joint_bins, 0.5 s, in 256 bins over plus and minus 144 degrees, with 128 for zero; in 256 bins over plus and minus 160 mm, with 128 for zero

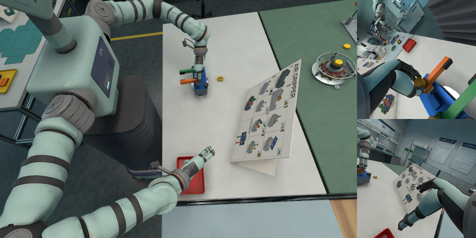R joints 109 105 -141 123 -137 -17 -107, 387 -307 1086, 14 50 -85, 88 32 34, 81, tips 13 -10 103, 18 89 104, 3 90 105. L joints 51 52 -54 99 119 -76 -30, 421 131 988, 0 1 -100, 11 99 1, 19, tips 12 -23 105, 18 -55 105, 3 -55 105. Torso joints 359. Base. Camera 386 -480 1714, -9 46 -88, 99 -3 -12

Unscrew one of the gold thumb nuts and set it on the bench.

128 128 128 128 127 128 129 255 128 128 128 128 128 128 128 128 128 122 131 128 145 85 133 195 14 129 127 128 128 128 128 128 128 128 127 128 128 128
